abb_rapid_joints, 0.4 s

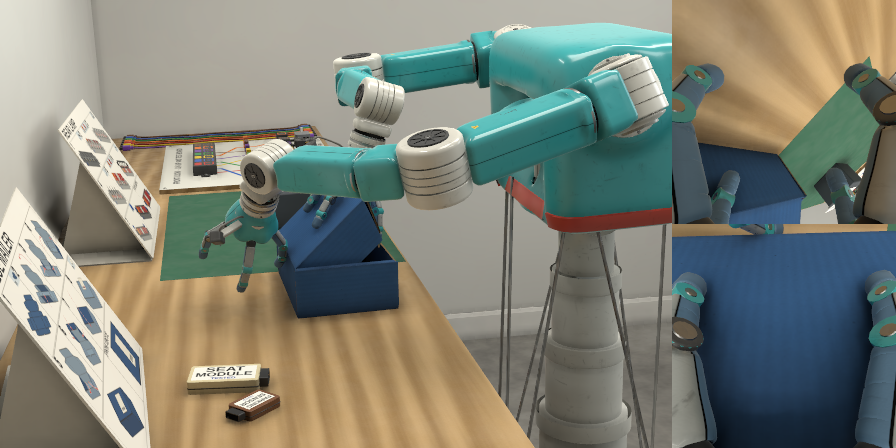R joints 86 20 -73 98 -114 91 47, 438 24 918, 33 2 -95, -64 -73 -23, 126, tips 0 -74 123, 76 0 122, 0 65 123, -73 0 123. L joints 72 31 -65 66 -91 54 44, 613 45 876, 24 -52 -82, 97 10 23, 113, tips 0 62 123, 62 0 123, 0 -64 122, -61 0 123. Torso joints 416. Base. Camera 629 1724 1372, -10 -96 -26, -99 12 -4
T_ROB_R: MoveAbsJ [85.8,19.8,-73.0,98.0,-114.3,90.7,47.1], vmax, fine, tool0;
T_ROB_R: g_MoveTo 125.6;
T_ROB_R: Set_thumb [0.0,-74.1,122.7];
T_ROB_R: Set_index [76.0,0.0,121.5];
T_ROB_R: Set_middle [0.0,64.8,123.4];
T_ROB_R: Set_ring [-72.6,0.0,122.8];
T_ROB_L: MoveAbsJ [72.4,30.7,-64.8,65.5,-91.2,53.8,44.3], vmax, fine, tool0;
T_ROB_L: g_MoveTo 112.7;
T_ROB_L: Set_thumb [0.0,61.9,123.3];
T_ROB_L: Set_index [61.6,0.0,122.9];
T_ROB_L: Set_middle [0.0,-64.2,122.1];
T_ROB_L: Set_ring [-61.4,0.0,123.3];
Set_torso [415.9];
Set_base [0.0,0.0,0.0];

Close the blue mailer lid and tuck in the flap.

T_ROB_R: MoveAbsJ [85.5,19.5,-72.7,98.5,-113.2,91.0,47.3], vmax, fine, tool0;
T_ROB_R: g_MoveTo 107.4;
T_ROB_R: Set_thumb [0.0,-61.5,126.7];
T_ROB_R: Set_index [56.0,-1.0,127.5];
T_ROB_R: Set_middle [0.0,56.0,126.6];
T_ROB_R: Set_ring [-54.6,-1.0,127.6];
T_ROB_L: MoveAbsJ [72.4,30.7,-64.9,65.9,-91.2,53.9,44.5], vmax, fine, tool0;
T_ROB_L: g_MoveTo 116.8;
T_ROB_L: Set_thumb [0.0,62.2,123.2];
T_ROB_L: Set_index [62.0,0.0,122.9];
T_ROB_L: Set_middle [0.0,-68.9,120.7];
T_ROB_L: Set_ring [-61.3,0.0,123.2];
Set_base [-0.1,0.0,0.0];
